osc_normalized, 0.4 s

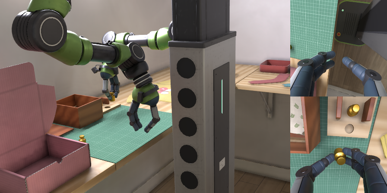R 397 -139 86, 1 -8 -100, 18 -98 8, 15, tips 0 -15 144, 12 17 147, -12 16 146. L 43 136 98, 17 1 -98, -98 -7 -17, 16, tips 0 17 146, 12 -16 147, -12 -16 147. Base. Camera -636 1081 551, 55 -78 -29, -83 -56 -6

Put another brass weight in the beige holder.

[0.577, -0.120, -0.011, -0.003, -0.003, 0.035, 0.99, 0.000, 0.000, 0.000, 0.000, 0.000, 0.000, 0.000, 0.000, 0.000, 0.003, 0.000, 0.000, 0.000, 0.000, 0.000, 0.75, 0.000, 0.000, 0.000, 0.000, 0.000, 0.000, 0.000, 0.000, 0.000, 0.000, 0.000, 0.000]
